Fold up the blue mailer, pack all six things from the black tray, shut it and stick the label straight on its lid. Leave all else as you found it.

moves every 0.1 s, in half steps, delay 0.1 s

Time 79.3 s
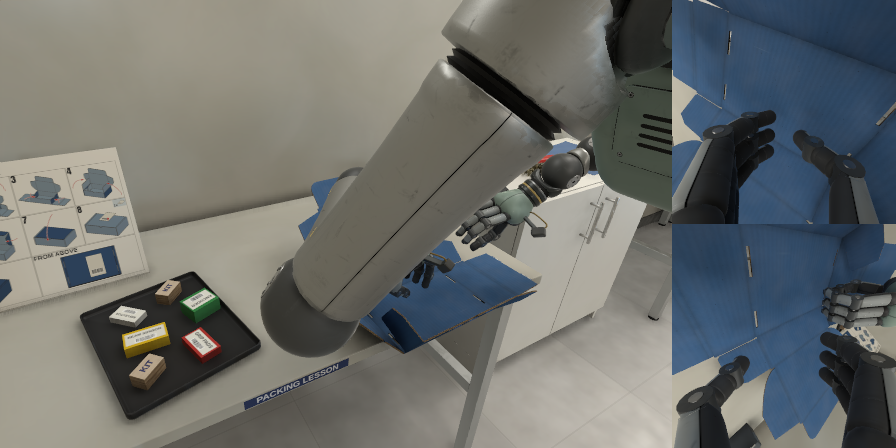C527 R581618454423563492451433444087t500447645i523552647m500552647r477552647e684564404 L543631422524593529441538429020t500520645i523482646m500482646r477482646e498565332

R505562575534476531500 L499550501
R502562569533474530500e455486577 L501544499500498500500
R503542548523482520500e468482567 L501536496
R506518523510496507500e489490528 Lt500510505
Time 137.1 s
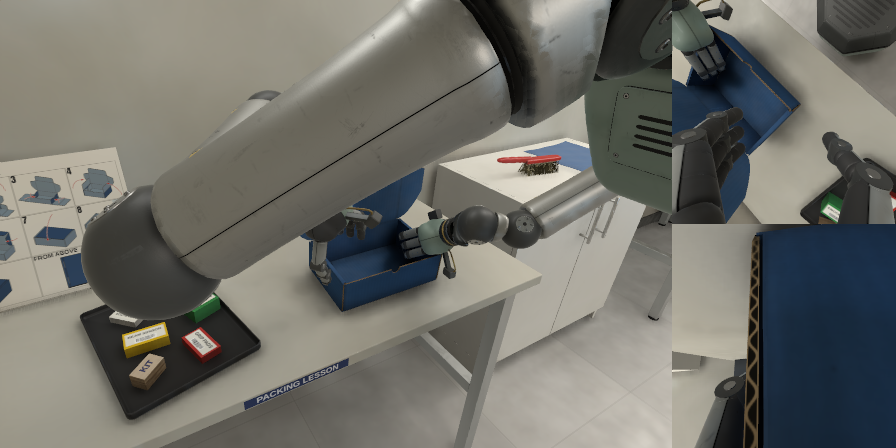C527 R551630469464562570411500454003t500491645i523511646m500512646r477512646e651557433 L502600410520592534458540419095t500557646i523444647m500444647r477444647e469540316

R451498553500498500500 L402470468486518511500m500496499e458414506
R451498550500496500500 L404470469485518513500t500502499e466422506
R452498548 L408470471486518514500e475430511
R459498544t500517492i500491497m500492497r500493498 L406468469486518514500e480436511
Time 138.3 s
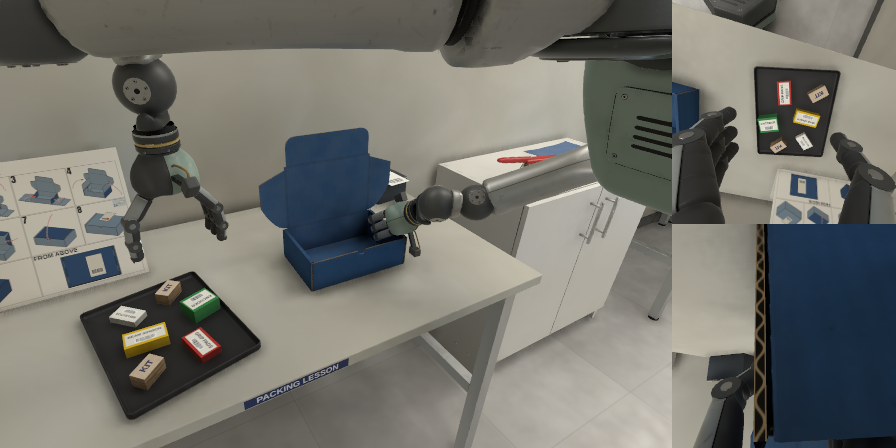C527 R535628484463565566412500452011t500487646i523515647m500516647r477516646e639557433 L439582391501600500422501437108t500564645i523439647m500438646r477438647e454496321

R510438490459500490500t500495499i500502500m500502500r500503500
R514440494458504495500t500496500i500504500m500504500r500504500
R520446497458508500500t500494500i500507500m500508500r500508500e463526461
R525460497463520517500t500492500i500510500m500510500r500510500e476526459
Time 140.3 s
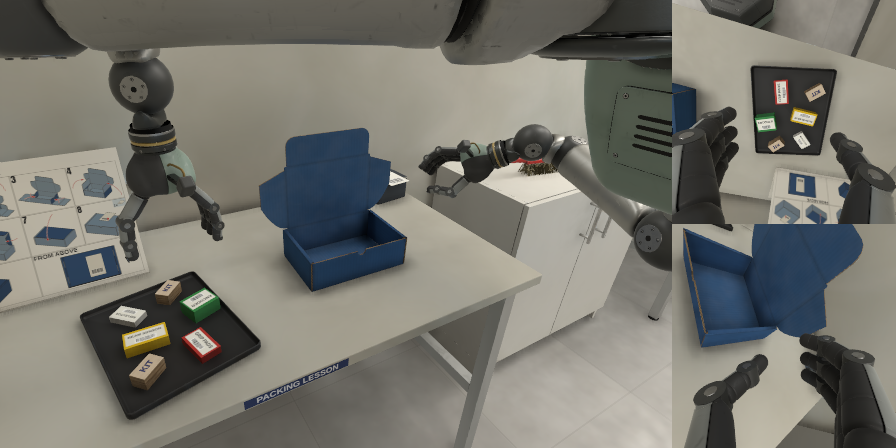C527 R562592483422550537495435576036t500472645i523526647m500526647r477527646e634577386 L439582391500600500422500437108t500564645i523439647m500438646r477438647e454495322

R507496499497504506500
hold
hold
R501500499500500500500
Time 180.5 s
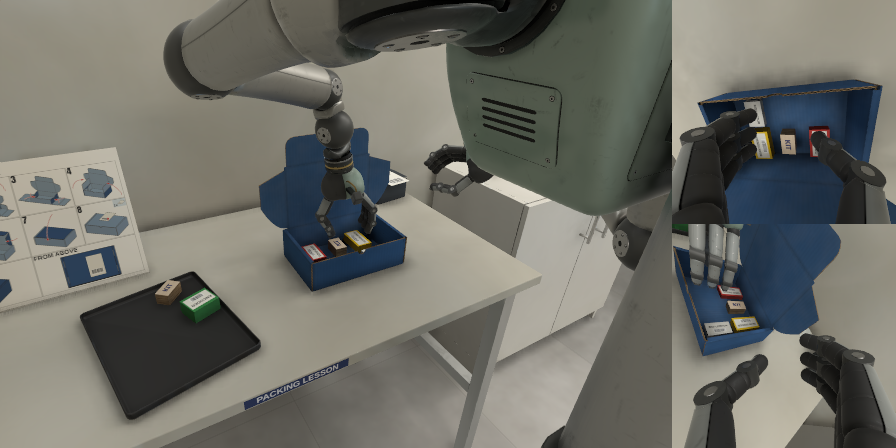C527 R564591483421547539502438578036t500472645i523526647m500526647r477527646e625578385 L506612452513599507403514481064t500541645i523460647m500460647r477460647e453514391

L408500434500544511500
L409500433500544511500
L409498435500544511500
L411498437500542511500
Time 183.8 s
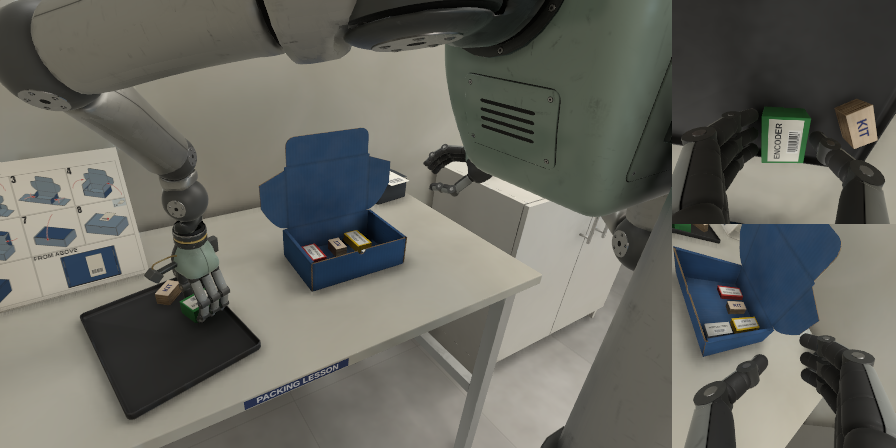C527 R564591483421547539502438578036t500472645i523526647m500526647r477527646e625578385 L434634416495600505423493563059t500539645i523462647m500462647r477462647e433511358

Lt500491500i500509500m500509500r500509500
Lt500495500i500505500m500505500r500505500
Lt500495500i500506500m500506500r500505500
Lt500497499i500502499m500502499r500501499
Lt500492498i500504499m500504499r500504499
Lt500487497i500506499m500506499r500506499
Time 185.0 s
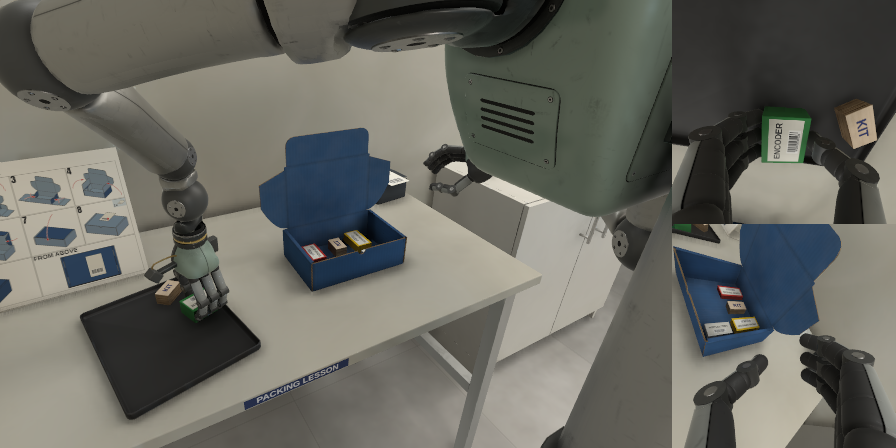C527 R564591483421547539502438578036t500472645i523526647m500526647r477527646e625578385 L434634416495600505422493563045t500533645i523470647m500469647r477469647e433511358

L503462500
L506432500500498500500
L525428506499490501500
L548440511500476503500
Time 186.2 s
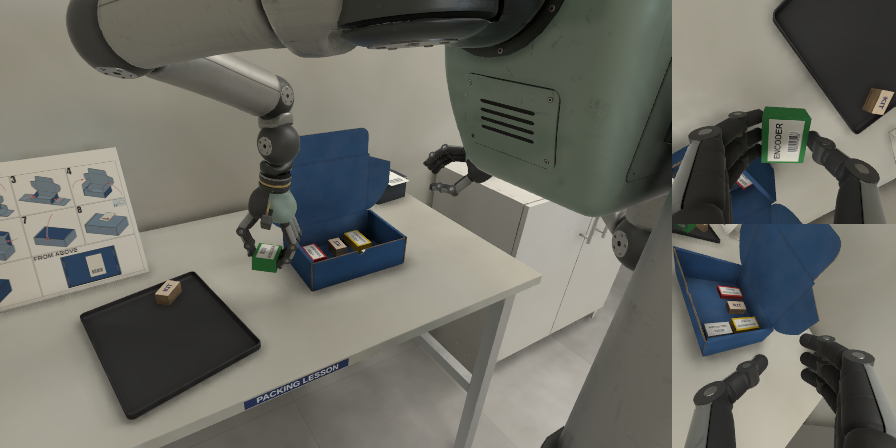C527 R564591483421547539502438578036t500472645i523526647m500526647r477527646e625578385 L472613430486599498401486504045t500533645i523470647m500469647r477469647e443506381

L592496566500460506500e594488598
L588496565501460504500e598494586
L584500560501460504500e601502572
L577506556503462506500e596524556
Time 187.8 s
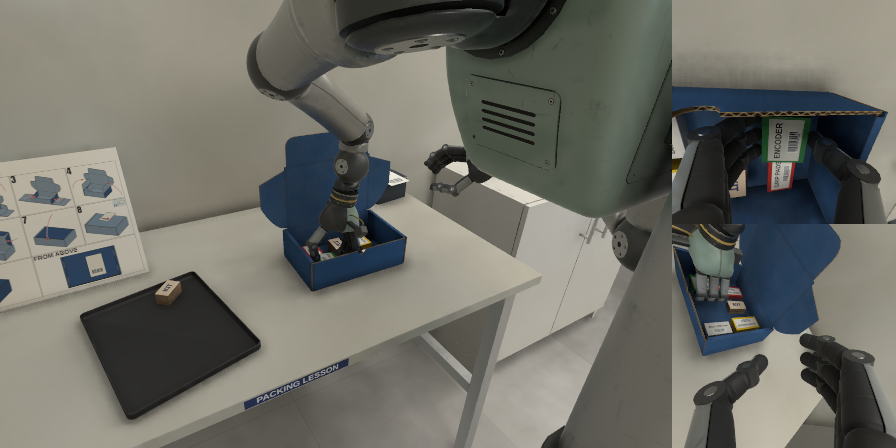C527 R564591483421547539502438578036t500472645i523526647m500526647r477527646e625578385 L501633452482598491413480455049t500535645i523468647m500468647r477468647e482519409

Lt500504500i500497500m500497500r500497500
Lr500497500
Lt500501500i500498500m500498500
L500490497
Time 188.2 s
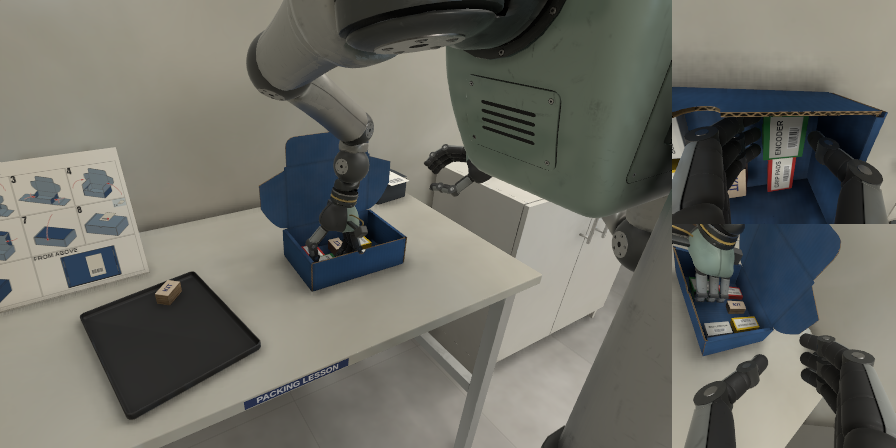C527 R564591483421547539502438578036t500472645i523526647m500526647r477527646e625578385 L501633452482598491413480455054t500537645i523465647m500465647r477465647e482519409

L510448501
L517406506t500498500i500502500m500502500r500502500
L501404496499504499500t500495500i500504500m500505500r500505500e472432503
L477424477500510497500t500496500i500502500m500502500r500502500e453426493
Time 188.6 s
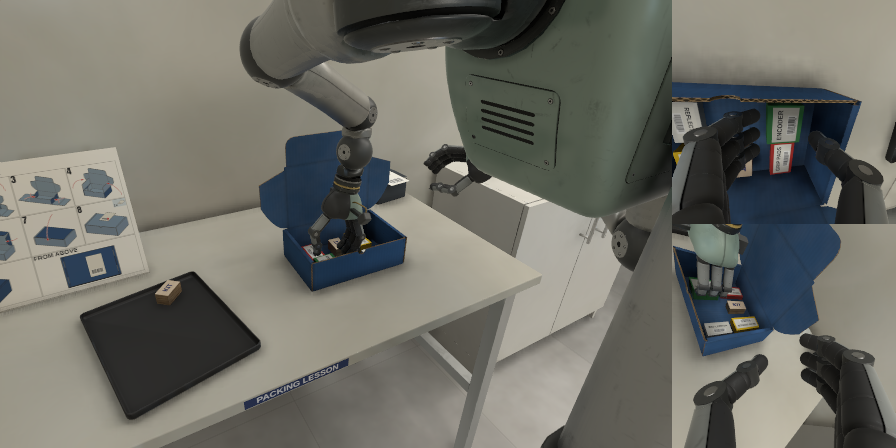C527 R564591483421547539502438578036t500472645i523526647m500526647r477527646e625578385 L503620453482598491413480455054t500537645i523465647m500465647r477465647e477509410

L440460452500518494500t500499500i500501500m500501500r500501500e421444464
L411486431500526492500t500499500i500501500m500501500r500501500e398466441
Re503502503 L399498426501528490500t500495499i500503499m500504499r500504499e392482421
L399500423501528490500t500498500i500502500m500502500r500502500e399490411
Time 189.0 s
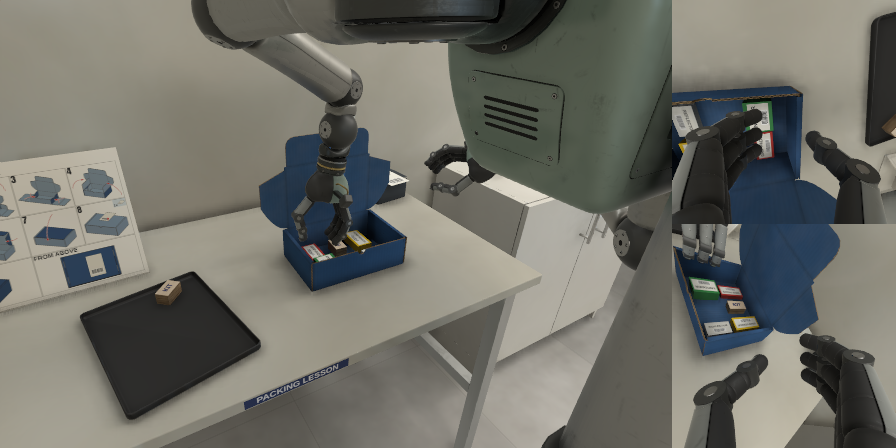C527 R564591483421547539502438578036t500472645i523526647m500526647r477527646e625578385 L489613442485599494406484469049t500534645i523467647m500467647r477467647e456500398

L402498431500528492500t500497500i500502500m500502500r500502500
L398502438500528492500t500501500m500499500r500499500
L394502454500524492500t500501500
L390504467501522493500t500501500
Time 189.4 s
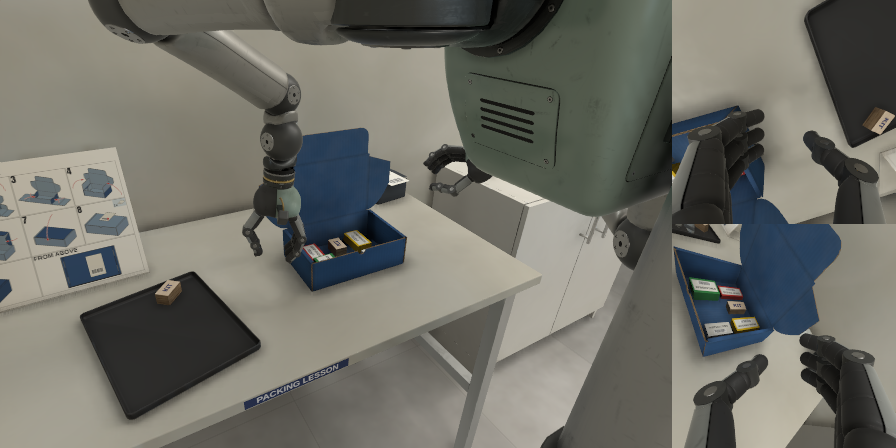C527 R564591483421547539502438578036t500472645i523526647m500526647r477527646e625578385 L469613430490600497401490487045t500532645i523469647m500470647r477469647e443497382

L387506484501520493500
L384508495500520494500i500499500
L381508503501520496500
L380508505503520494500
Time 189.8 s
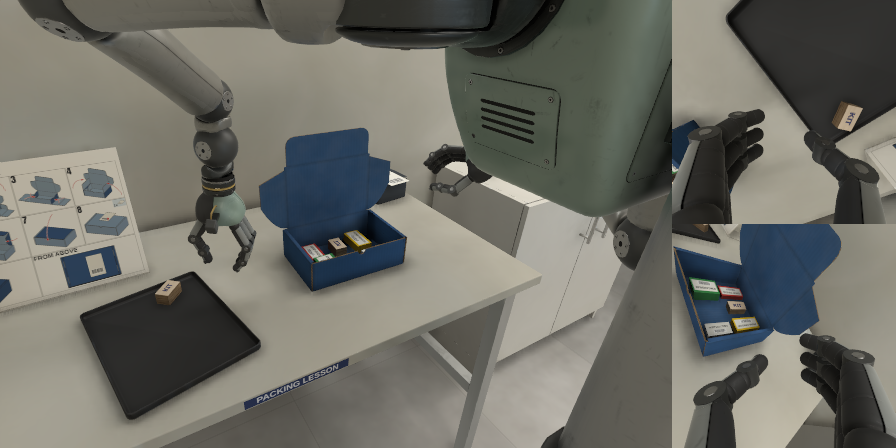C527 R564591483421547539502438578036t500472645i523526647m500526647r477527646e625578385 L440615426496600499400496505046t500532645i523469647m500469646r477469646e435496368

L383508505501520493500
L391506505501518496500e509526517
L429502503501510499500
hold
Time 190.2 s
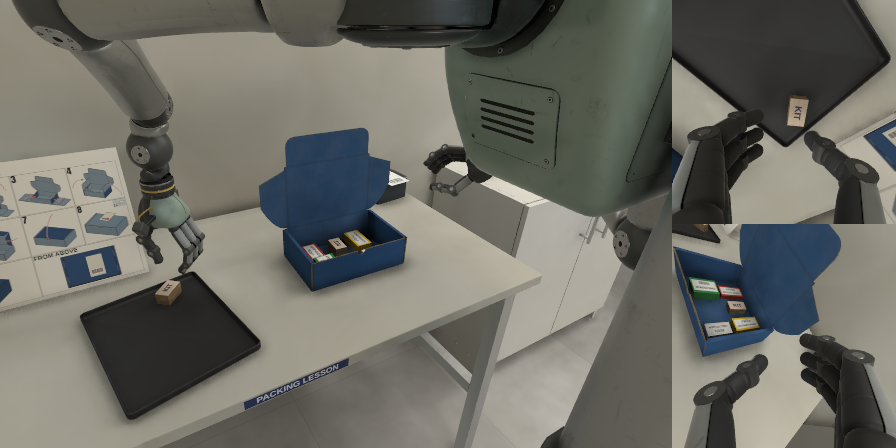C527 R563591483421547539502438578036t500472645i523526647m500526647r477527646e625578385 L415617427501600500402501518046t500532645i523469647m500469646r477469646e436500370

hold
hold
hold
hold
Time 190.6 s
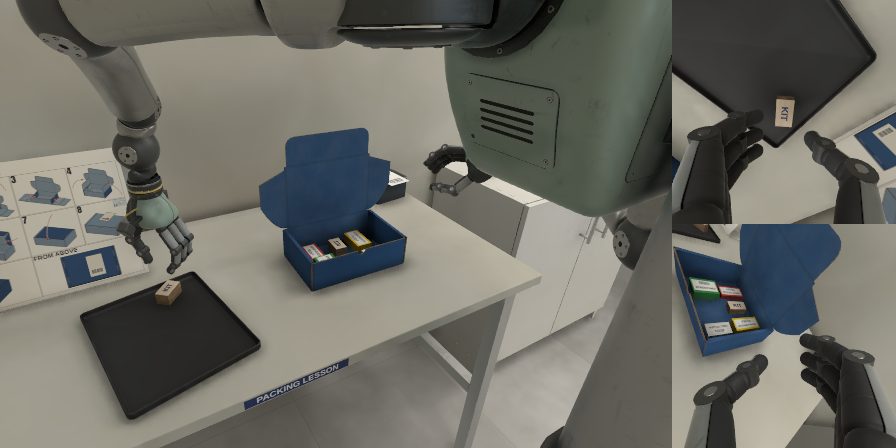C527 R564591483421547539502438578036t500472645i523526647m500526647r477527646e625578385 L415617427500600500402500519046t500532645i523469647m500469646r477469646e436500370

L503530500t500499500i500501500
L504560499t500495499i500502500m500502500r500502500
L506564497t500497500i500503500m500503500r500503500
L504554499i500501500m500501500r500502500
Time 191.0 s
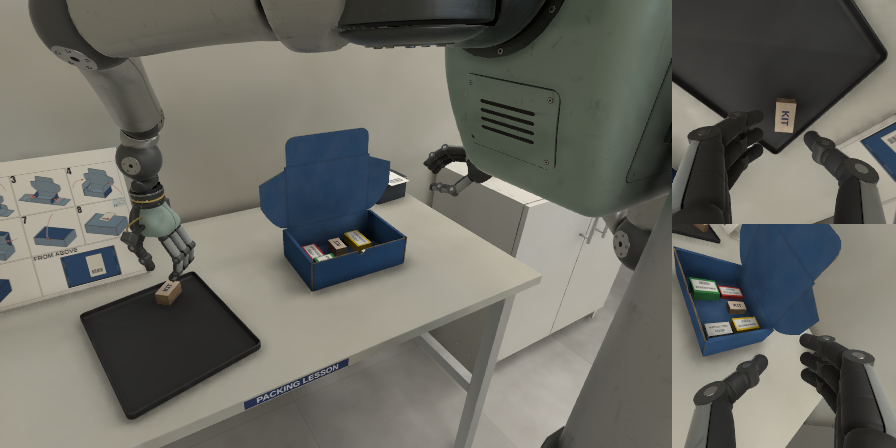C527 R564591483421547539502438578036t500472645i523526647m500526647r477527646e625578385 L415624427501600500402501519045t500532645i523469647m500469646r477469646e437505372

L504546499t500493499i500504500m500504500r500504500
L504540499t500501500i500501500m500500501r500500501
L503522500t500501500m500501500r500501500
hold
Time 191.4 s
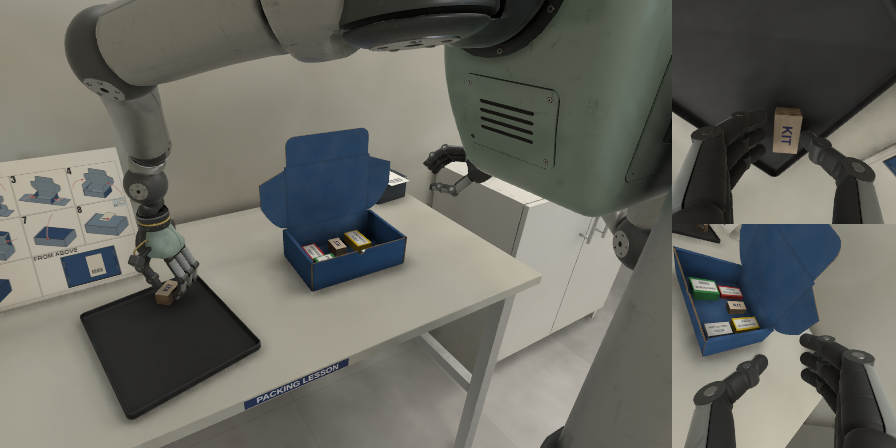C527 R564591483421547539502438578036t500472645i523526647m500526647r477527646e625578385 L416636427501600500402501519039t500528644i523472647m500471647r477471647e442514376

hold
Lt500499501i500502500m500502500r500502500
Lt500495500i500505500m500505500r500505500
Lt500492500i500508500m500509500r500509500
Lt500495500i500501500m500503500r500501500
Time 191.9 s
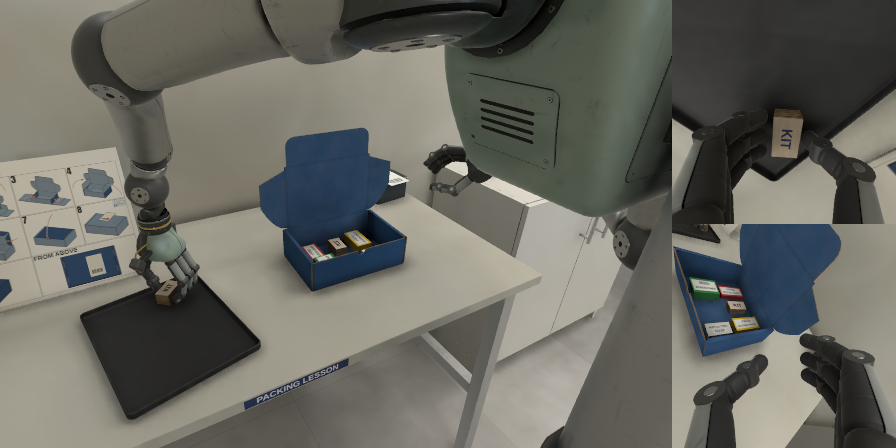C527 R564591483421547539502438578036t500472645i523526647m500526647r477527646e625578385 L415636427500600500402500519037t500528645i523474647m500473647r477474647e442514375

Lt500496499i500502499m500502499r500502499
Lt500492498i500504499m500504499r500504499
Lt500487496i500507498m500507498r500507498
hold
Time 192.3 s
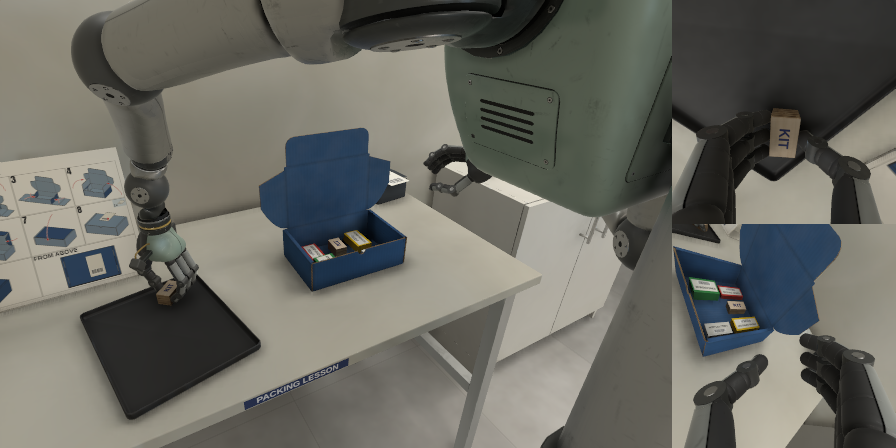C527 R564591483421547539502438578036t500472645i523526647m500526647r477527646e625578385 L415636427500600500402500519027t500522644i523478646m500478646r477478646e442514375

Li500506499r500507499
Li500507499m500507499
hold
hold
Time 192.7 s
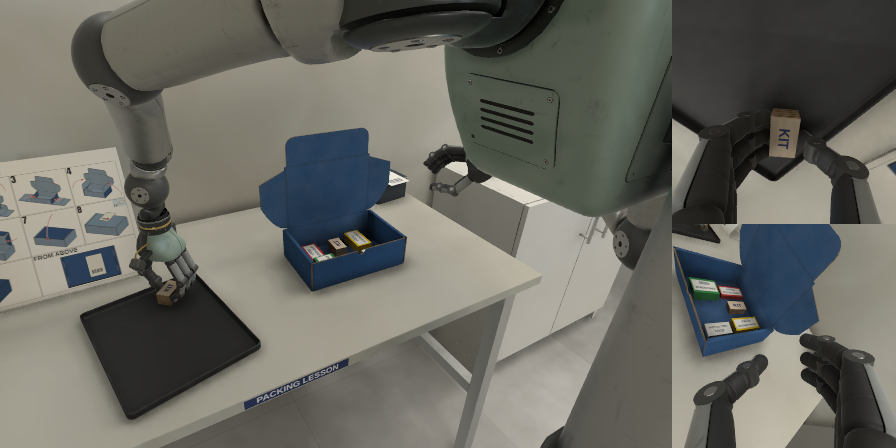C527 R564591483421547539502438578036t500472645i523526647m500526647r477527646e625578385 L415636427500600500402500519025t500522644i523479646m500479647r477479647e442514375

hold
L503462497
L506426497
L523422497500496500500
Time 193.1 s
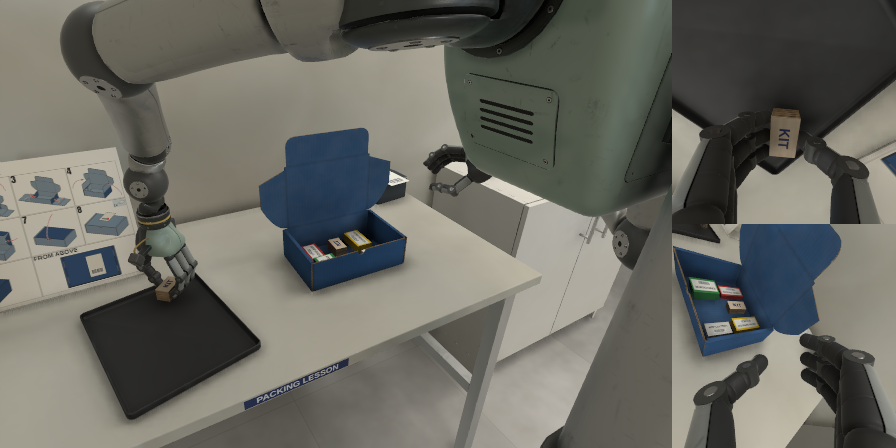C527 R563591483421547539502438578036t500472645i523526647m500526647r477527646e625578385 L415630427500600501402500519025t500522644i523479647m500479647r477479647e440511374

L548436494500490500500
L579458494500484500500
L603472492499480499500e491482486
L615478492499478499500e497488497
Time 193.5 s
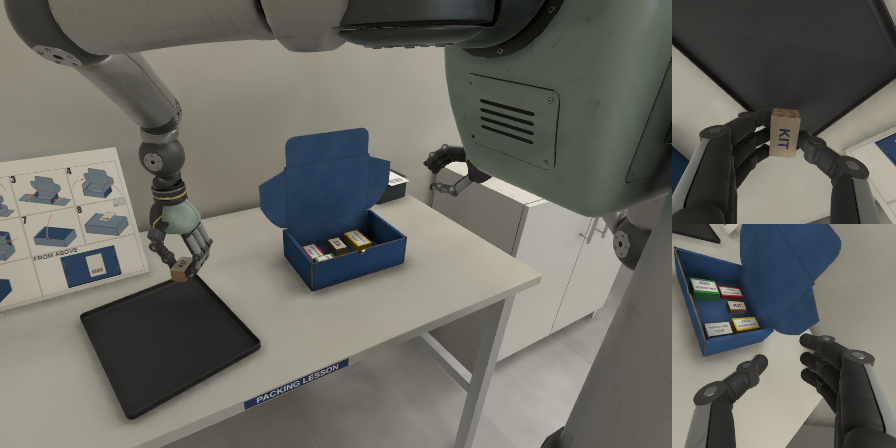C527 R564591482421547539502438578036t500472645i523526647m500526647r477527646e625578385 L429619426500600501400500509025t500522644i523479647m500479647r477479647e434502367

L616480494500476500500e501496507
L616482499500476500500
L615482504499476499500
L610486516499478499500
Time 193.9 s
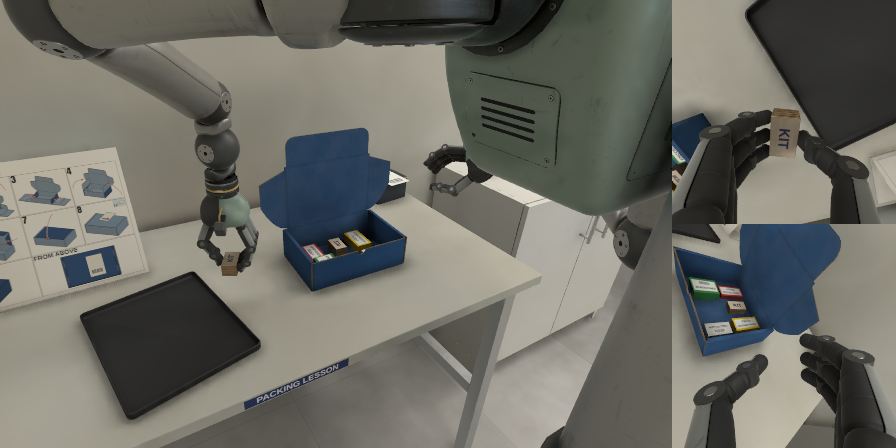C527 R564591483421547539502438578036t500472645i523526647m500526647r477527646e625578385 L454614426500600501400500492025t500522644i523479647m500479647r477479647e434500367

L608490531500480500500
L603492546500480500500
L599494556499482499500e551512579
L598496563499482499500e561512583
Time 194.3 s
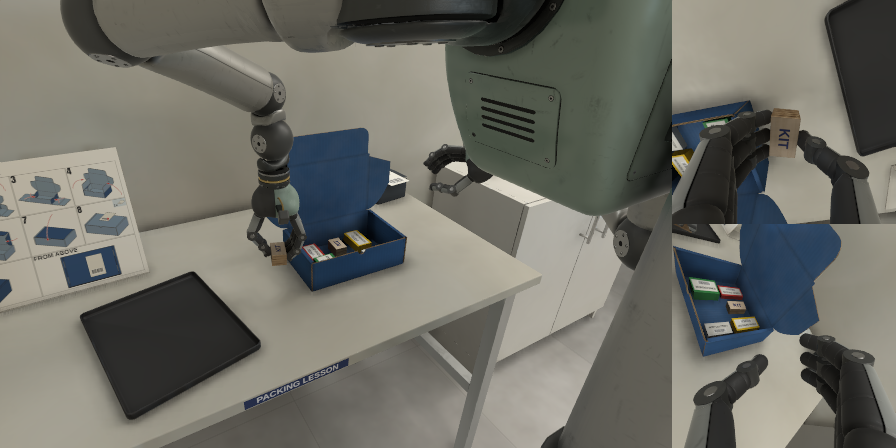C527 R564591483421547539502438578036t500472645i523526647m500526647r477527646e625578385 L480613435500600500403500474025t500522644i523479647m500479647r477479647e444504383

L595496566500482500500e567516577
L595498566503484500500e573518572
L594498565501484501500e581514572
L591502562500482500500
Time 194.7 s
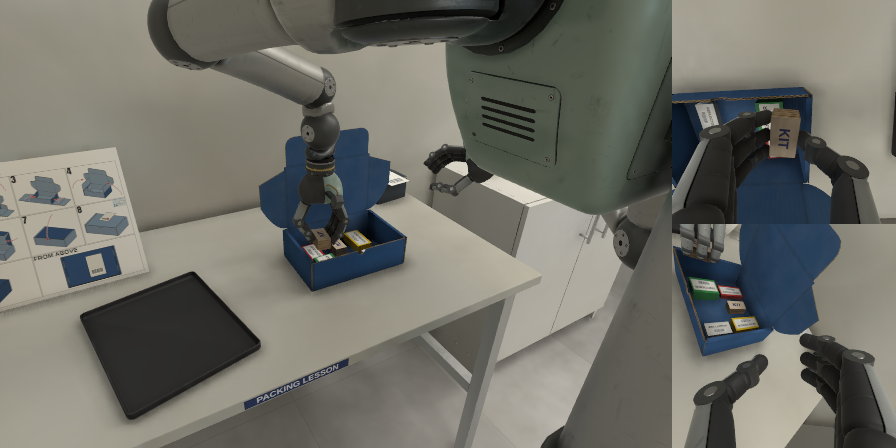C527 R564591483421547539502438578036t500472645i523526647m500526647r477527646e625578385 L501612451500600500408500462025t500522644i523479647m500479647r477479647e460507399

L584510558501484499500
L558532541503490500500
L534558522501494501500
L510578507500498500500
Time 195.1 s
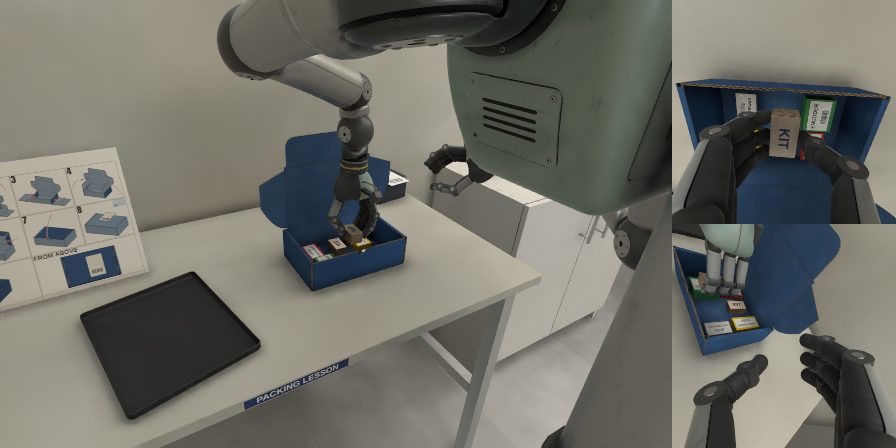C527 R564591483421547539502438578036t500472645i523526647m500526647r477527646e625578385 L514620460500600500411500454025t500522644i523479647m500479647r477479647e476514408

L503586500
L497564497
L499542496t500492497i500505498m500505498r500505498
L499518499t500497499i500502499m500502499r500502499
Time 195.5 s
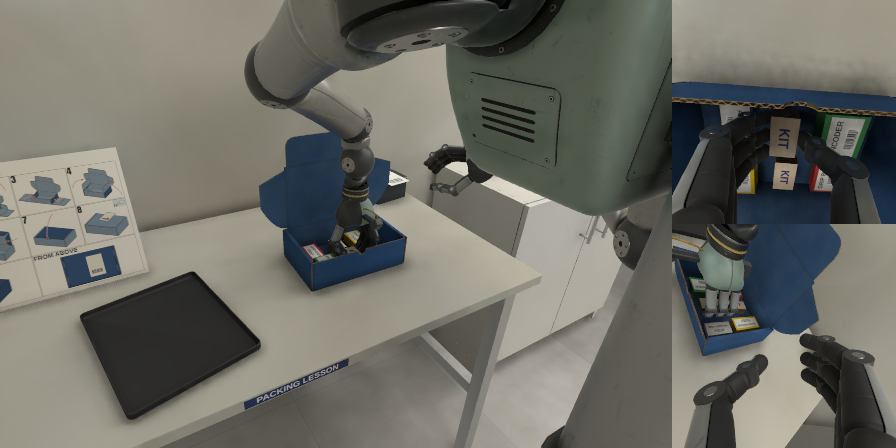C527 R564591483421547539502438578036t500472645i523526647m500526647r477527646e625578385 L515635461500600499411500454025t500522644i523479647m500479647r477479647e482523407

L500504497t500501500i500499500m500499500r500499500
hold
Li500499500m500499500r500499500
Lt500501500i500499500m500499500r500499500
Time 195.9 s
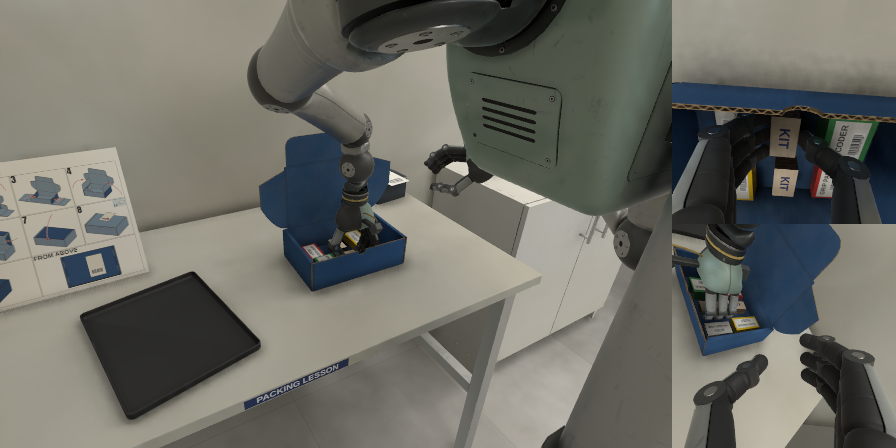C527 R564591483421547539502438578036t500472645i523526647m500526647r477527646e625578385 L515635461500600500411500454028t500524645i523478647m500478647r477478647e482523407

Lt500503500i500497500m500497500r500497500
Lt500504500i500497500m500497500r500497500
Lt500503500m500497500r500497500
hold
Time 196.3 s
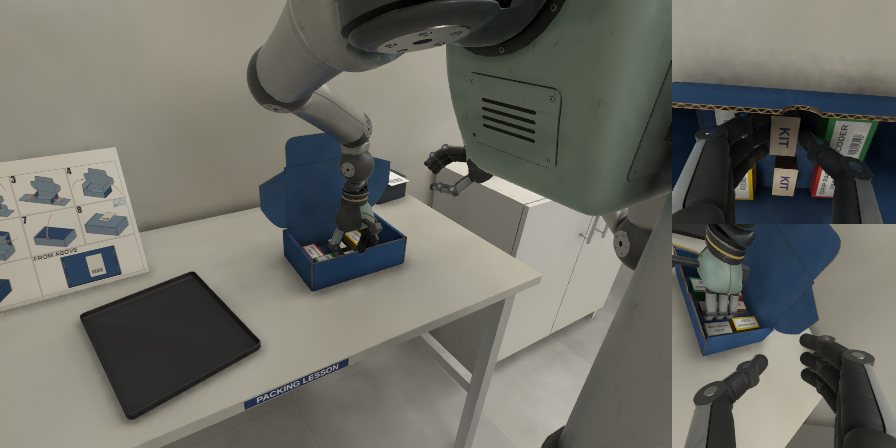C527 R564591483421547539502438578036t500472645i523526647m500526647r477527646e625578385 L515635461500600500411500454034t500526645i523475647m500475647r477475647e482523407

L500490497
L500450497e480468503
L499406496e462444502
L490394490501496499500e448440493
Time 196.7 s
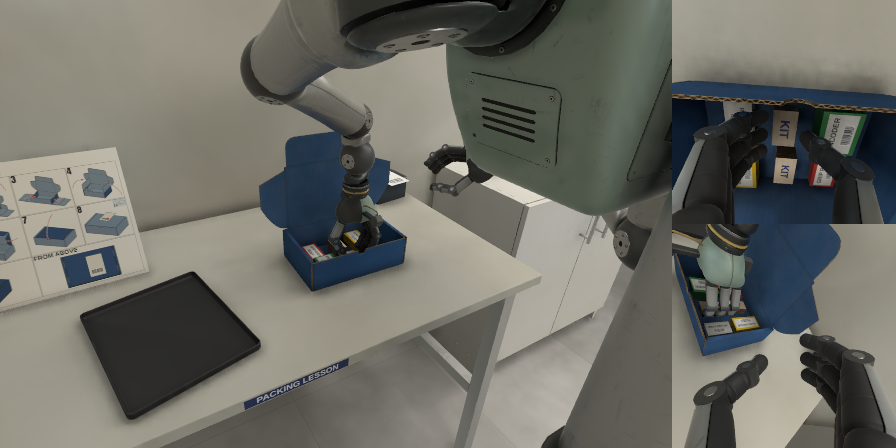C527 R564591483421547539502438578036t500472645i523526647m500526647r477527646e625578385 L515628461500600500411500454036t500527645i523474647m500474647r477474647e480520408

L479404482504490493500e433450479
L459428471507478482500
L442448462513464473500
L433460454515456467500
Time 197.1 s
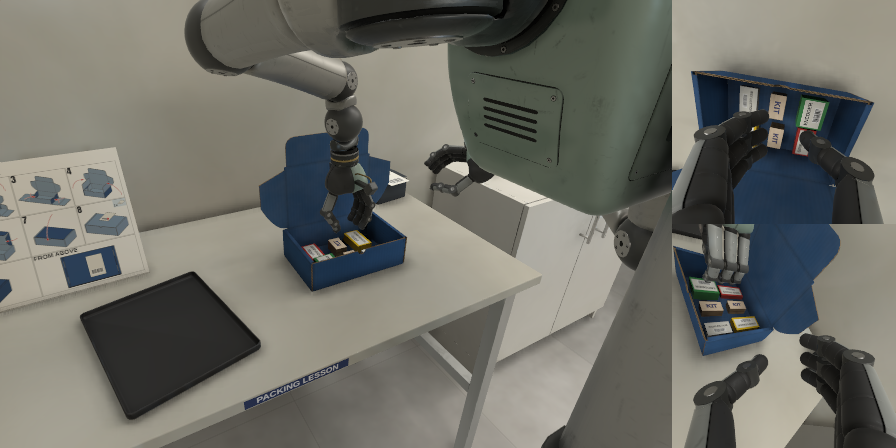C527 R564591483420547539502438578036t500472645i523526647m500526647r477527646e625578385 L509609457509599506418511443036t500527645i523474647m500474647r477474647e464510401

L432464452517456466500
L433466454515458467500
L436466454515458467500t500501500i500499500e429502362
L439470456515458467500
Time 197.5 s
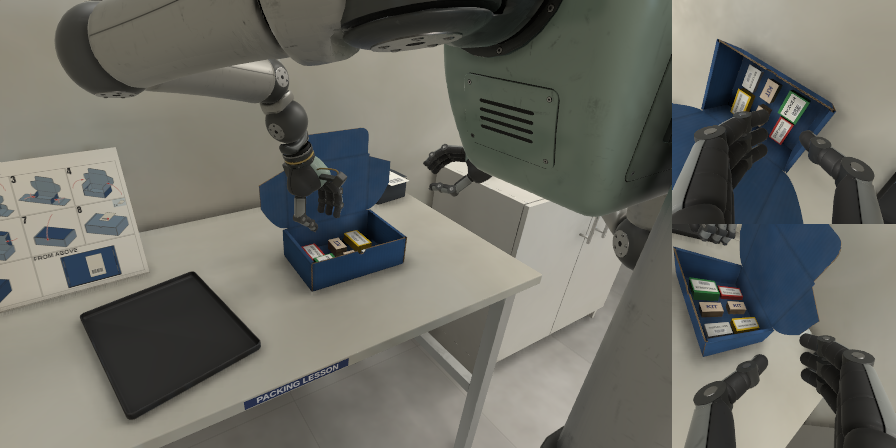C527 R564591483421547539502438578036t500472645i523526647m500526647r477527646e625578385 L494601447528593524447536423036t500527645i523474647m500474647r477474647e440511373

L442474462517456469500
L455482469518456470500
L463486475520456472500
L470490482518456473500
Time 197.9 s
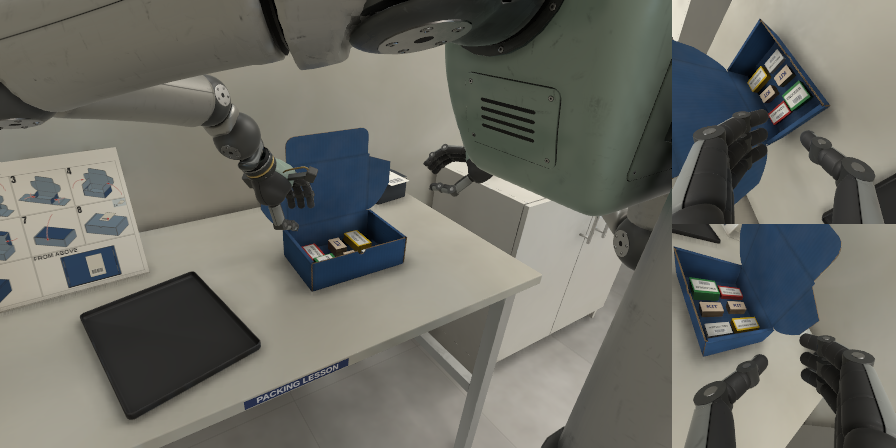C527 R564591482421547539502438578036t500472645i523526647m500526647r477527646e625578385 L481595440536579549490556418037t500528645i523473647m500474647r477474647e430512338

L472492483518454473500
L472492480518454473500
L470490479521454473500
L470490482521454473500
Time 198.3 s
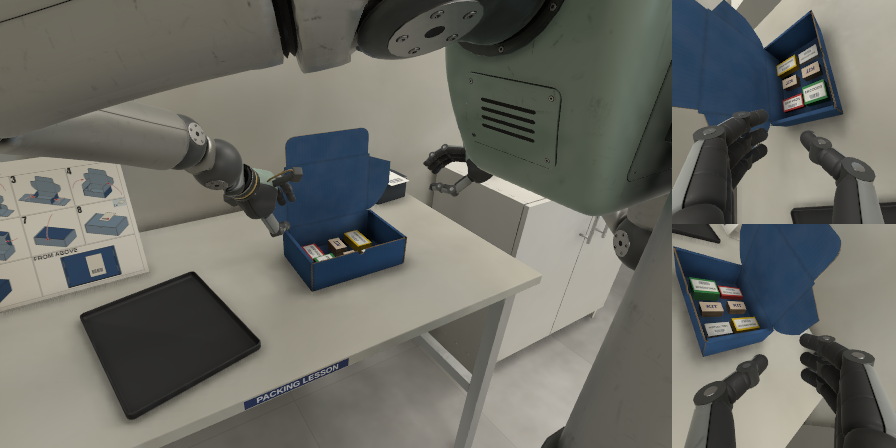C527 R564591483421547539502438578036t500472645i523526647m500526647r477527646e625578385 L474593436530564571530564430037t500528645i523473647m500474647r477474647e431513320

L473492482520456474500
L472492483520456474500
L474492483517456474500e506504477
L487494490511474486500
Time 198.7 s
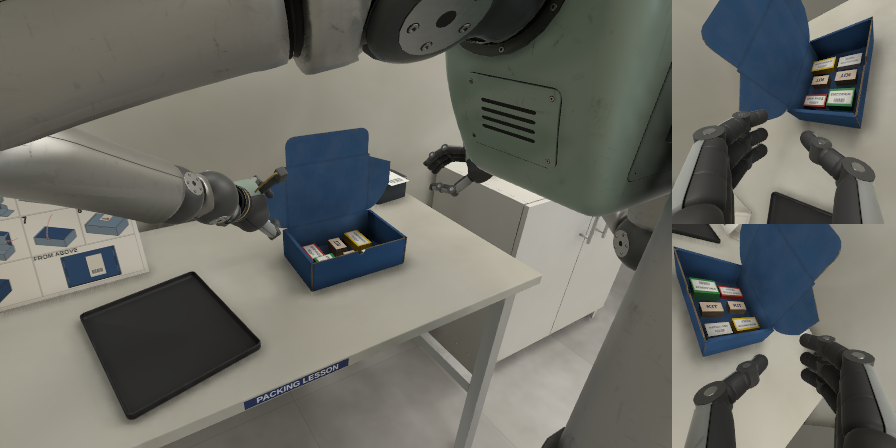C527 R564591483421547539502438578036t500472645i523526647m500526647r477527646e625578385 L467591433514549586563563454037t500528645i523473647m500474647r477474647e433514312

L497496497
hold
L503498500500500500500
hold
hold
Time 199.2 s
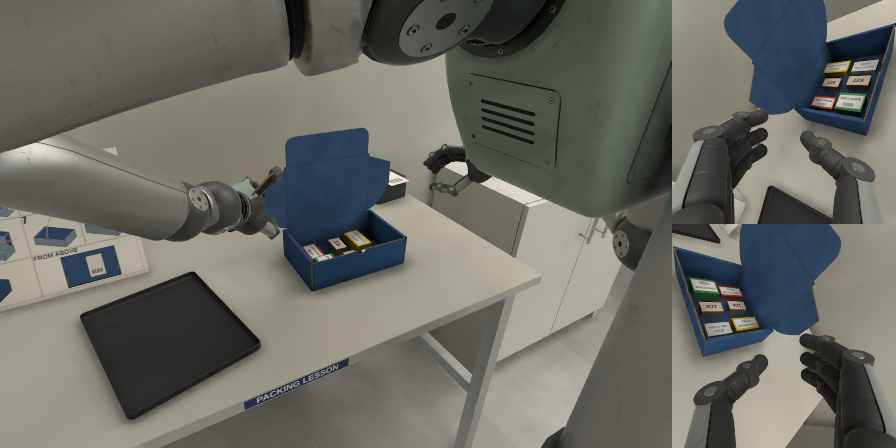C527 R564591483421547539502438578036t500472645i523526647m500526647r477527646e625578385 L466591433512547588566562458037t500528645i523473647m500474647r477474647e433514312

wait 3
L503498500
hold
hold
R469468506500502494500e519498521 L513504501494514520500t500499500i500502500m500502500r500502500
R435436512499506490500e537494551 L523508503489530540500i500501500m500501500r500501500
R424426515497506489500e536492578 L524508504486536545500t500495499i500503499m500503499r500503499
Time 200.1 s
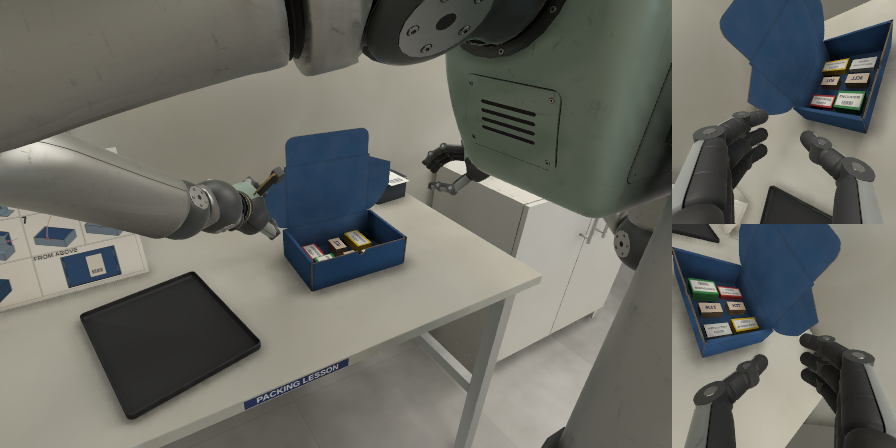C527 R561588483422548539501438578036t500472645i523526647m500526647r477527646e627578387 L467591433512549586560565454037t500528645i523474647m500474647r477474647e433514312

R421422515497506489500e523488602 L524510504485536547500t500499500i500501500m500502500r500502500
R422424513497506489500e505480620 L524510504483536545500t500499500m500501500r500501500
R422424510497504489500e497466640 L525510503483536545500t500494499i500503500m500504500r500504500
R422426510497504489500e488446657 L525508503486536545500t500500501i500501500m500501500r500501500
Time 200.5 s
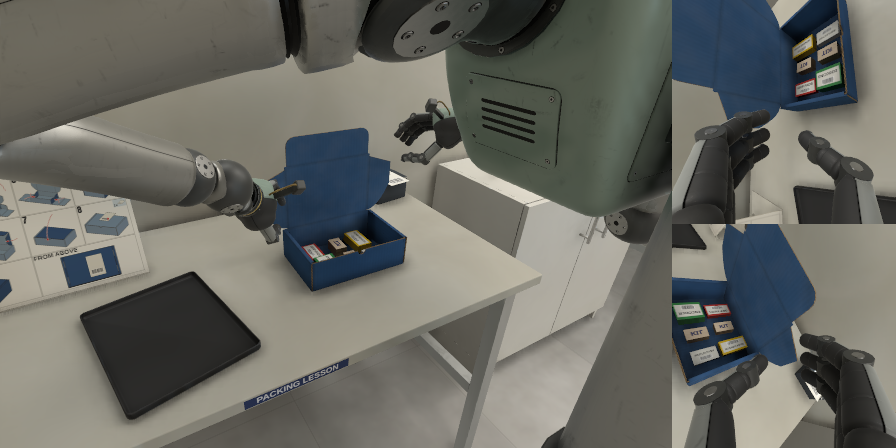C527 R541571487429557542499440580036t500472645i523526647m500526647r477527646e631573416 L473595434515565575515573433032t500526644i523475647m500476647r477476647e431513320

R427432512499504490500e477428657 L525508503486536545500t500498500i500501500m500501500r500501500
R441462512500504492500e475440610 L525510503485534544500t500501501m500499500r500499500
R452494512500502494500e482464558 L527510504483536545500
R462524510499500499500e490494510 L528510503485536547500
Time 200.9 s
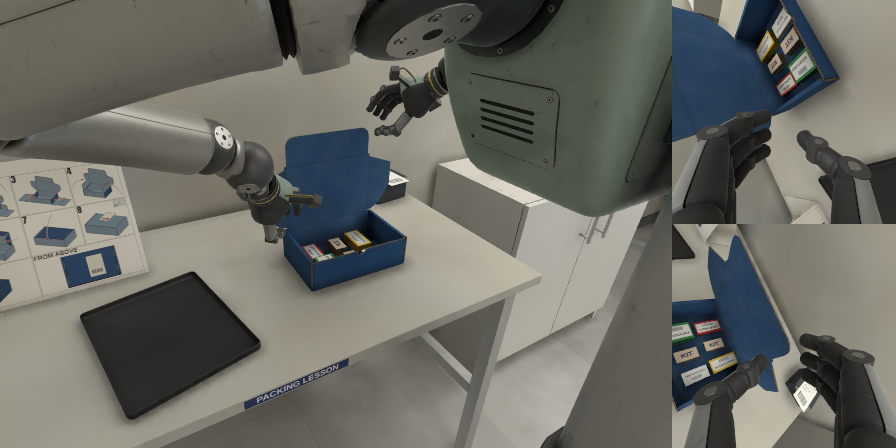C527 R527560490435562544497440580036t500472645i523526647m500526647r477527646e628562438 L477597434511575565477566428029t500524645i523477646m500478646r477478646e430514327

R470542510 L527510501486536545500
R475550509 L525510503486536545500
R476548510 L523510506485534547500
R486530506 L520512508485534547500
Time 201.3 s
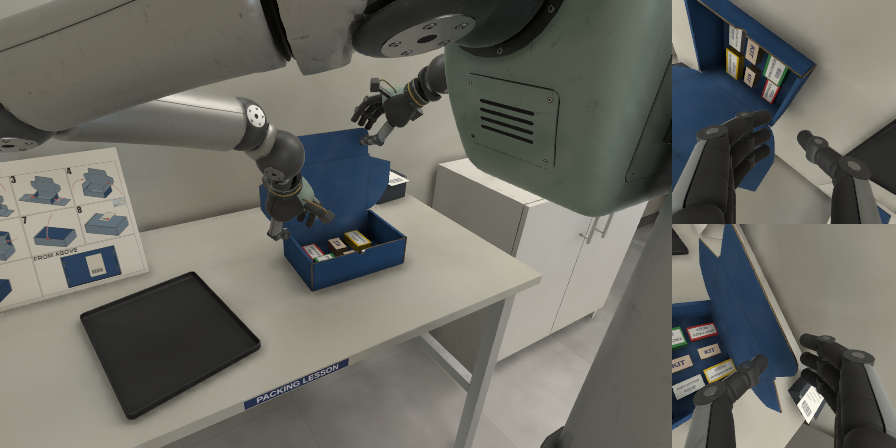C527 R519568493436563544496441581036t500472645i523526647m500526647r477527646e626563438 L482600435500584555438543435030t500525645i523477646m500477647r477477647e431516342

L517514511486532545500
R503500497 L518524518492526540500
L517536531500518531500t500498500i500501500m500502500r500502500
L506552545509506523500m500501500r500501500e530524549
